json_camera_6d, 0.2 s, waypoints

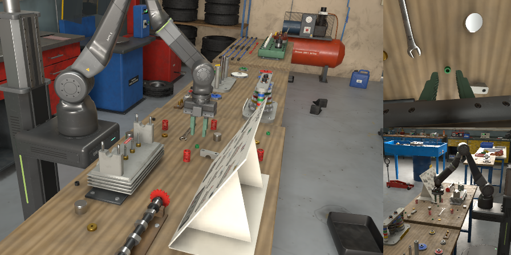R 25 18 1280, -6 92 39, 96 16 -24, 32. Base. Camera 1400, 5 -92 -40
{"arm": {"position": [0.025, 0.018, 1.280], "rotation": [0.281, -0.363, 0.889, 0.958, 0.163, -0.236], "gripper": 0.032}, "base": [0.000, 0.000, 0.000]}

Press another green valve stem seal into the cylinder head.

{"arm": {"position": [0.024, 0.018, 1.280], "rotation": [0.281, -0.363, 0.889, 0.958, 0.163, -0.236], "gripper": 0.032}, "base": [0.000, 0.000, 0.000]}
